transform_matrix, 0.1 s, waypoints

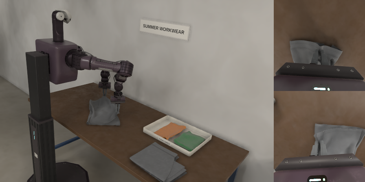R 398 -268 910, 0 -1 -100, -83 55 0, 6. L 563 80 894, 8 7 -99, 68 -74 0, 8. Base. Camera -808 -1480 1757, 71 60 -36, 67 -74 8
right matrix: -0.553 -0.833 0.000 0.398 -0.833 0.553 -0.006 -0.268 0.004 -0.003 -1.000 0.910; gripper: 0.006
left matrix: 0.732 0.676 0.080 0.563 0.673 -0.737 0.069 0.080 0.106 0.003 -0.994 0.894; gripper: 0.008
base: 0.000 0.000 0.000

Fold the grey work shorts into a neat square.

right matrix: -0.551 -0.834 0.004 0.384 -0.834 0.551 -0.004 -0.243 0.001 -0.006 -1.000 0.946; gripper: 0.007
left matrix: 0.730 0.678 0.088 0.555 0.675 -0.735 0.067 0.095 0.109 0.010 -0.994 0.918; gripper: 0.006
base: 0.001 0.000 0.000
